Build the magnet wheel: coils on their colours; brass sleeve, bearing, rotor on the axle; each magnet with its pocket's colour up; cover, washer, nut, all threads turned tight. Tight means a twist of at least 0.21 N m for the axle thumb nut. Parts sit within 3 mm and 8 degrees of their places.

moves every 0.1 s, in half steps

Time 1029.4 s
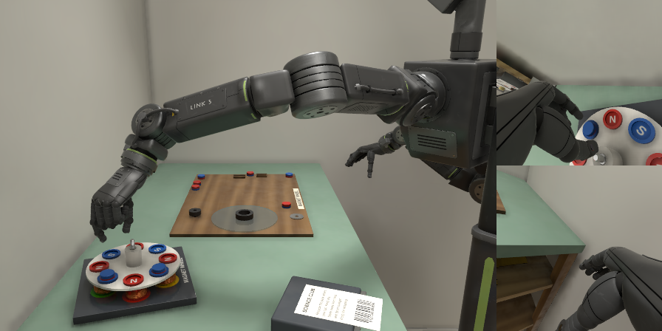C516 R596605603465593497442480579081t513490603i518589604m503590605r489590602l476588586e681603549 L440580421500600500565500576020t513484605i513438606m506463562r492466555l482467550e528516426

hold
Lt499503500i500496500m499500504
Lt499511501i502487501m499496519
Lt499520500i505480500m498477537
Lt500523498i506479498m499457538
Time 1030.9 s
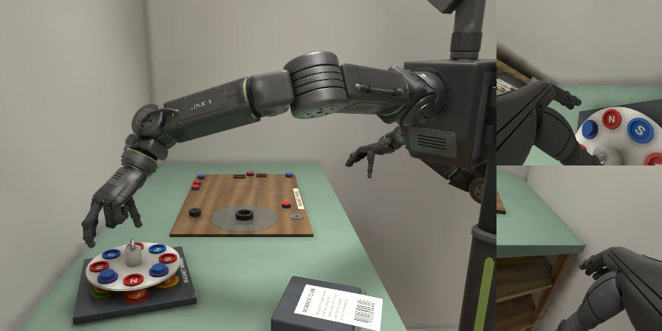C516 R596605603465593497442480579081t513490603i518589604m503590605r489590602l476588586e681603549 L440580422500600500565500576079t512507604i520417606m505413605r492466555l482467550e528516426

L514504574500516500500t500484501i500509500m500513500
L517508604500524500500t500487500m500513500
L521510628500532500500t500487500i500507499m500512500
L524510642500538500500t500493500i500510499m500512500
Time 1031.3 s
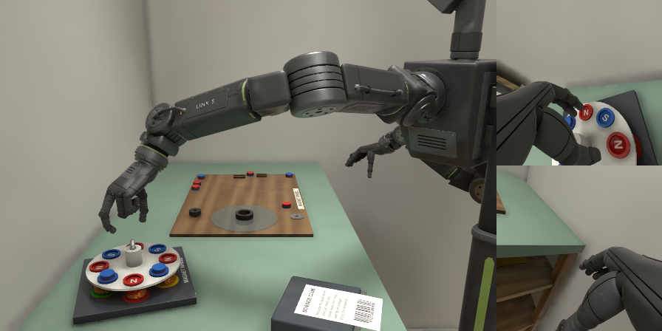C516 R596605603465593497442480579081t513490603i518589604m503590605r489590602l476588586e681603549 L442581437500600499574501567049t512490604i520427606m505429605r492466555l482467550e528516426

L523510649502544501500t500493500i500510500m500511500
L525510650503548499500t500495500i500505500m500505500
L524510647503550499500i500505500m500504500
L524510642503552499500i500502500
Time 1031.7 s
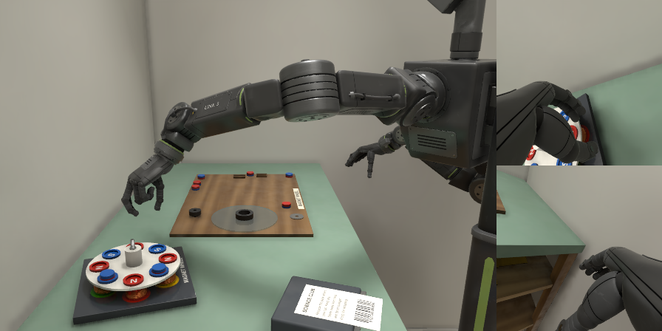C516 R596605603465593497442480579081t513490603i518589604m503590605r489590602l476588586e681603549 L445583460500600500588500547035t512484604i520435605m505437605r492466555l482467550e526519427

L521510637502552501500t501487497i500508499m500508498r500500498l500500499
L523510634500552500500t500499500i500501500m500501500r499500500l500500501
L521508633500552500500t500502500i500501500m500499500
L522508631500552500500m500496501r500500501l500500501
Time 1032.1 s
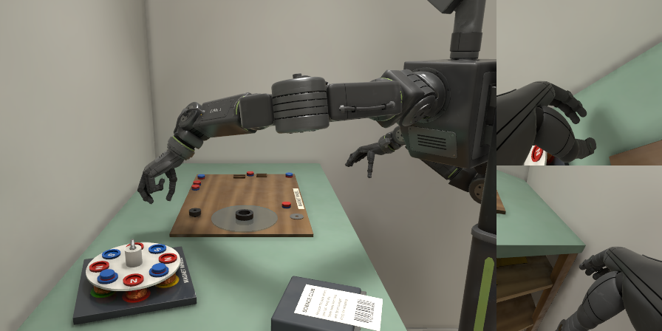C516 R596605603465593497442480579081t513490603i518589604m503590605r489590602l476588586e681603549 L448585481500600499598500521030t512481604i520438605m505439605r491466555l482467550e523525431

L521508628502552501500
L521508628502552501500
L522508629502554501500
L522510631502554501500
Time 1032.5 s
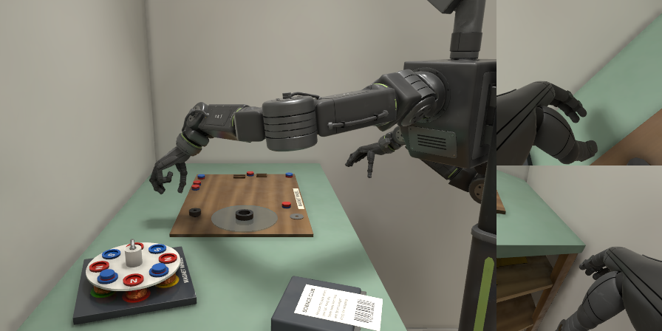C516 R596605603465593497442480579081t513490603i518589604m503590605r489590602l476588586e681603549 L451587501500600500600500493032t512483604i520438605m505438605r492466555l482467550e520534437

L523510634502552501500
L521510637500552500500e473554575
L524510642500552500500e476556583
L524510647502550501500e476552594
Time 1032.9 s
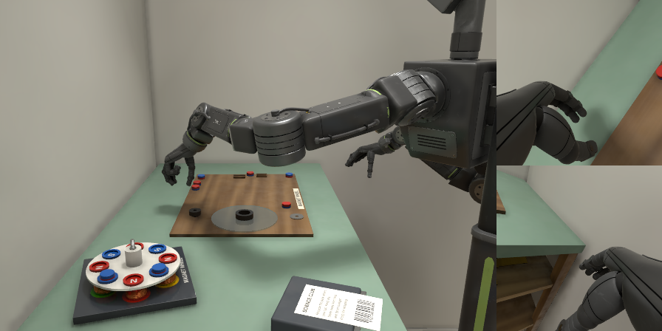C516 R596605603465593497442480579081t513490603i518589604m503590605r489590602l476588586e681603548 L454589522501600499594499466033t512483604i520438605m505438605r492466555l482467550e516543447

L524510651502548501500e481552602
L524512651502544501500e482542611
L523518644501540503500e488540611
L522526631501534503500
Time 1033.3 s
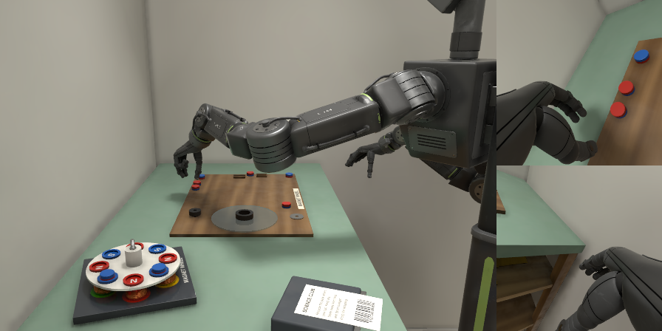C516 R596605603465593497442480579081t513490603i518589604m503590605r489590602l476588586e681603548 L457591545501600500584499445033t512483604i520438605m505438605r492466555l482467550e513550463

L517536595501524503500
L512540556
L508532524
L505520509500502500500
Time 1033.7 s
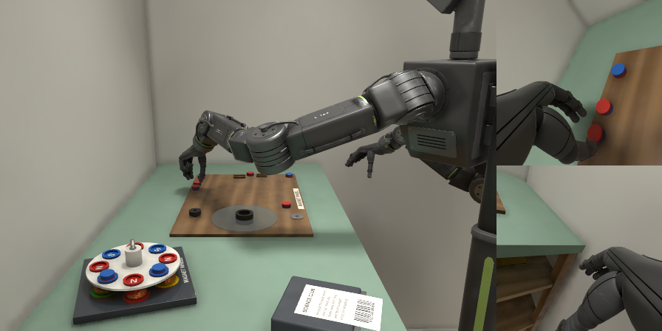C516 R596605603465593497442480579081t513490603i518589604m503590605r489590602l476588586e681603548 L458597554500600500579500439033t512483604i520438605m505438605r492466555l482467550e513554473

hold
hold
L503498499
hold
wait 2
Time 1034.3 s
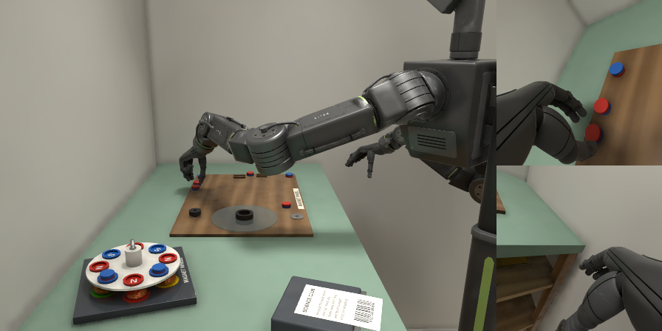C516 R596605603465593497442480579081t513490603i518589604m503590605r489590602l476588586e681603548 L458598554500600500579500438033t512483604i520438605m505438605r492466555l482467550e513555474

hold
L501498498
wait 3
L503508499
L503520499
L503528499
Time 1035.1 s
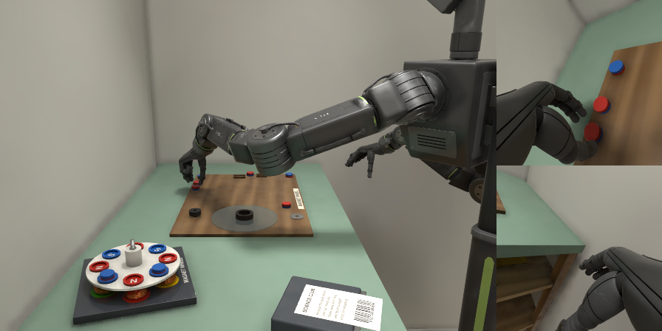C516 R596605603465593497442480579081t513490603i518589604m503590605r489590602l476588586e681603548 L458599554500600500579500438033t512483604i520438605m505438605r492466555l482467550e513555474

L503530499
L503522499
hold
hold
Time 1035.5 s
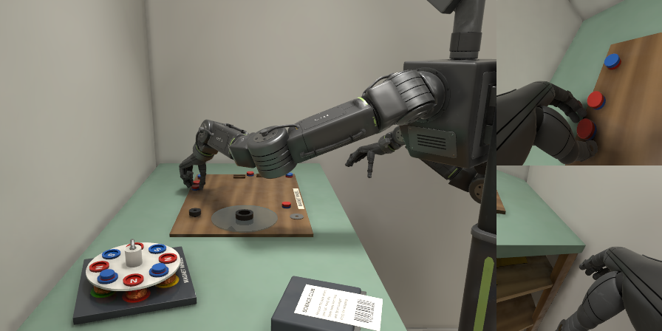C516 R596605603465593497442480579081t513490603i518589604m503590605r489590602l476588586e681603548 L458603554500600500579500438033t512483604i520438605m505438605r492466555l482467550e514556474

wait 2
Lt500498500i500502500m500502500
Lt500495500i500505500m500505500
hold
Li500505500m500505500
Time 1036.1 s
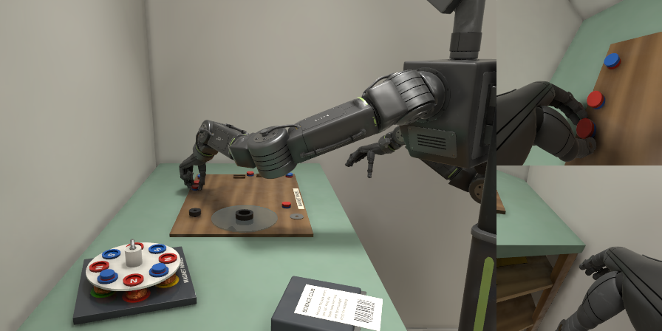C516 R596605603465593497442480579081t513490603i518589604m503590605r489590602l476588586e681603548 L458603554500600500579500438024t512479604i520443605m505442605r492466555l482467550e514557474

Lt500497500m500504500
Lt500501500i500501500m500501500
Lt501487497i499506498m500505498r500500499l501500499
Lt503474491i498513496m499511495r500500497l501500498
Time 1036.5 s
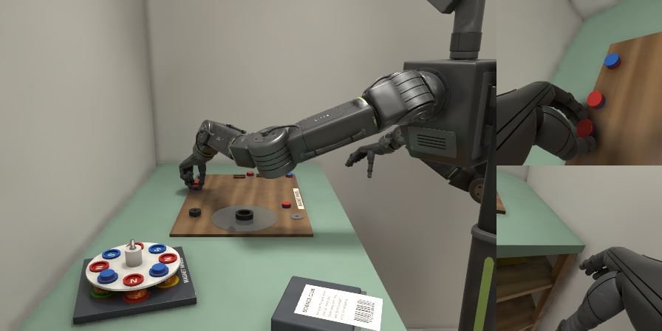C516 R596605603465593497442480579081t513490603i518589604m503590605r489590602l476588586e681603548 L458603554500600500579500438019t512477604i520445605m505445605r492466555l482467550e514557474

L503494499t504467485i498517494m499515493
L503480499t504470486l500500498
L501462492t503472488i498517494m500515494r500500498l500500498
L496452462500496500500t503476491i498516495m500514495r500500498
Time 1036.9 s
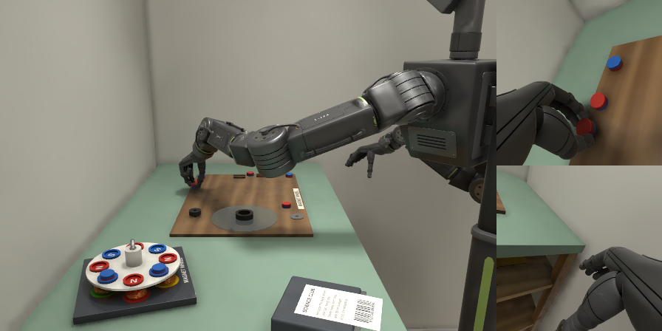C516 R596605603465593497442480579081t513490603i518589604m503590605r489590602l476588586e681603548 L458600553500600500579500438017t512475604i520445605m505445605r492466552l482467547e514556473

L488448427500490500500t502480493i498512496m500511496r500500498l501500498
L482458392500486500500t502485495i499509497m500508497r500500498
L476470368500482500500t501489497i499506498m500505498r500500498l500500498
L475480357500480500500t501492498i499504499m500504499r500500498l500500498
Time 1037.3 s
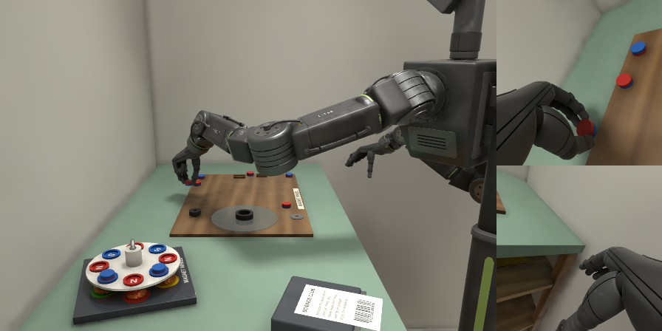C516 R596605603464593497442480579081t513490603i518589604m503590605r489590602l476588586e681603548 L455594538500600500583500444018t512476604i520446605m506446605r492466550l482467545e513551462

L474484352500478500500t501495499i499503499m499502499r500499498
L474484352500476500500t501496499l500499499
L474484352500474500500t501495499
L474484352500472500500t501491498i499505499m500504499r499499500
